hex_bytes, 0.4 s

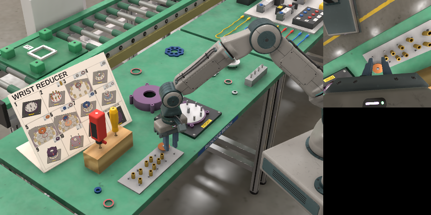R 27 1091 1254, 0 100 0, -87 0 -49, 24. Base. Camera 1152, 0 59 81, 100 0 0

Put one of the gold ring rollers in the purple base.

7C38F880C7FB805C2BC75800800800
